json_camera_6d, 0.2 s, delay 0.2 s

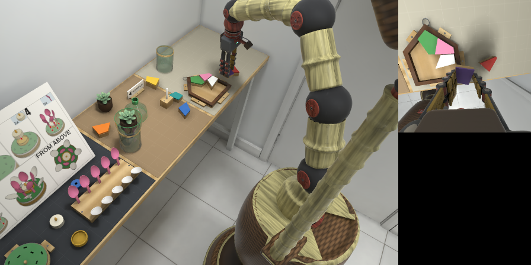R 129 -280 1395, -1 61 79, 61 -62 49, 42. Camera 950, 10 -65 -76
{"arm": {"position": [0.129, -0.280, 1.395], "rotation": [-0.790, -0.493, 0.365, 0.613, -0.621, 0.488], "gripper": 0.042}}

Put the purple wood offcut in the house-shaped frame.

{"arm": {"position": [0.107, -0.253, 1.385], "rotation": [-0.956, -0.134, 0.260, 0.274, -0.719, 0.639], "gripper": 0.033}}
